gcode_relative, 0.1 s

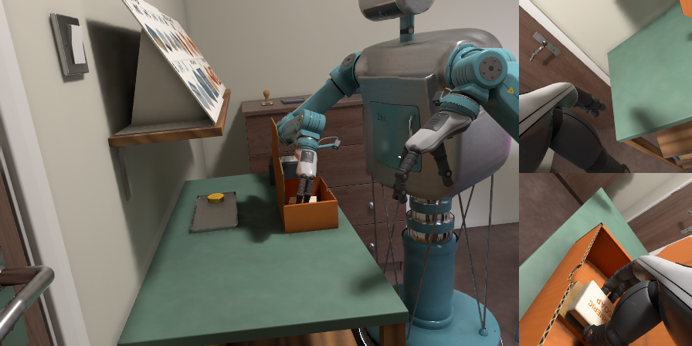R 456 -11 806, 17 -12 -98, 55 84 0, 45, tips 15 16 125, 21 75 125, 4 76 125. L 419 382 942, 0 0 -100, -100 0 0, 96, tips 15 12 123, 21 -106 124, 4 -106 125. Base. Camera 959 908 1205, -37 -89 -28, -91 41 -9

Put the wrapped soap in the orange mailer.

T1 G91 G1 X0.4 Y0.1 Z-3.9 A0.0 B0.0 C0.0 S29.7
